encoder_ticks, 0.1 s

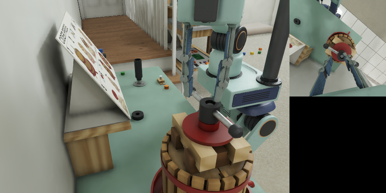R joints -29 32 42 63 -21 92 13, 366 434 1120, 1 0 -100, -78 62 -1, 43. Torso joints 287. Base. Camera 555 767 1317, -19 -85 -50, -97 25 -5
1723,2414,2528,2759,1805,3095,2201,43,287,0,0,2048

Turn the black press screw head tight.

1706,2421,2526,2754,1801,3094,2212,76,287,0,0,2048
